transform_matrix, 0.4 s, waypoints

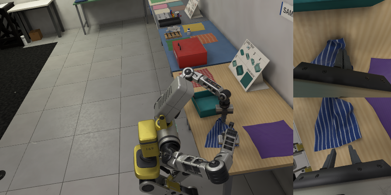R 399 -85 870, 11 48 -87, 98 -22 0, 39. L 459 143 842, -2 -8 -100, 98 -22 0, 1. Base. Camera 12 -1025 2006, -4 80 -59, 99 -7 -15
right matrix: 0.188 0.976 0.110 0.399 0.849 -0.218 0.482 -0.085 0.494 0.002 -0.869 0.870; gripper: 0.039
left matrix: 0.217 0.976 -0.019 0.459 0.973 -0.218 -0.080 0.143 -0.082 -0.001 -0.997 0.842; gripper: 0.001
base: 0.000 0.000 0.000

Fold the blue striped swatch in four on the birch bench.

right matrix: 0.216 0.974 0.067 0.407 0.930 -0.226 0.291 -0.057 0.299 -0.001 -0.954 0.846
left matrix: 0.216 0.976 -0.019 0.459 0.973 -0.217 -0.081 0.143 -0.083 -0.001 -0.997 0.842; gripper: 0.000
